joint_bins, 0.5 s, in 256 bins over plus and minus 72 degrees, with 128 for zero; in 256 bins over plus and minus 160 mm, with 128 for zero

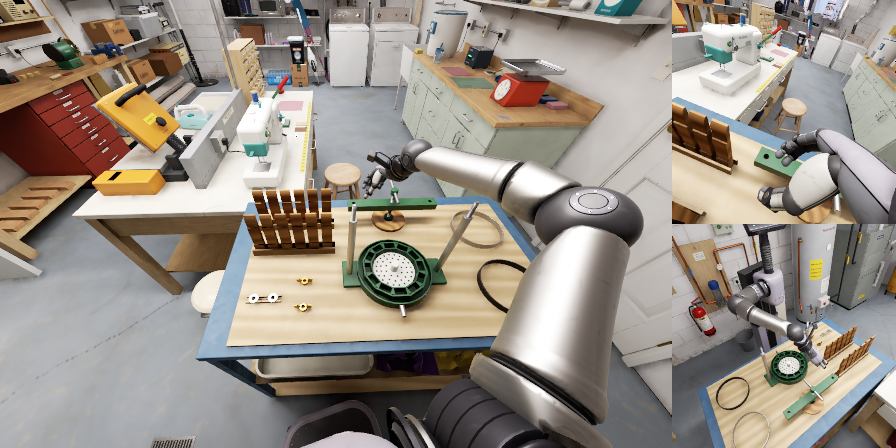R joints 127 53 41 82 -65 -39 50, 613 -257 1070, 4 50 -86, 91 -37 -18, 37, tips 13 14 104, 20 64 105, 5 64 106, -8 34 55. Torso joints 828. Base. Head -16 47. Camera 127 -25 1500, 65 -18 -73, -27 -96 0

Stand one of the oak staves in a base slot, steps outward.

94 97 152 79 159 122 102 119 128 128 128 128 128 128 128 128 128 128 128 128 128 128 128 128 128 128
